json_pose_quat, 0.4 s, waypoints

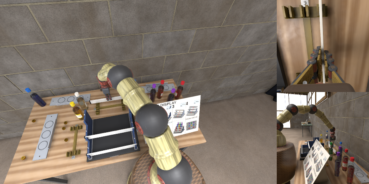R 759 46 810, 2 -1 -100, 95 -32 2, 5. Base. Camera 49 154 1721, 55 -32 -77, -50 -87 0
{"arm": {"position": [0.759, 0.046, 0.810], "rotation": [0.008, 0.812, 0.584, 0.005], "gripper": 0.005}, "base": [0.000, 0.000, 0.000]}

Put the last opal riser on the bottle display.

{"arm": {"position": [0.724, 0.058, 0.936], "gripper": 0.001}}
